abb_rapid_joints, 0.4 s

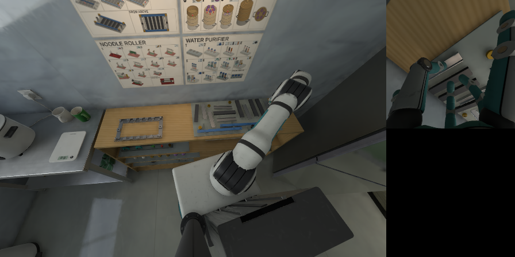R joints 59 66 50 0 64 -137, 436 -614 885, 0 1 -100, 21 98 1, 37, tips 0 -27 147, 113 -37 129, 15 22 147, -16 22 146, -112 -37 129. Torso joints 701. Base. Camera 6 163 1631, 49 -15 -86, -30 -96 0
MoveAbsJ [58.6,65.6,50.1,0.2,64.4,-136.6], vmax, fine, tool0;
g_MoveTo 37.4;
Set_thumb [0.0,-26.7,146.8];
Set_index [112.5,-36.7,129.1];
Set_middle [15.5,21.8,146.8];
Set_ring [-15.8,21.6,146.4];
Set_little [-112.3,-36.6,129.4];
Set_torso [700.8];
Set_base [0.0,0.0,0.0];

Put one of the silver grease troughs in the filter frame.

MoveAbsJ [58.5,67.4,50.1,0.2,62.6,-135.7], vmax, fine, tool0;
g_MoveTo 37.7;
Set_thumb [0.0,-27.1,147.1];
Set_index [112.8,-36.9,128.9];
Set_middle [15.8,22.0,146.9];
Set_ring [-15.8,21.4,146.9];
Set_little [-112.9,-36.8,129.8];
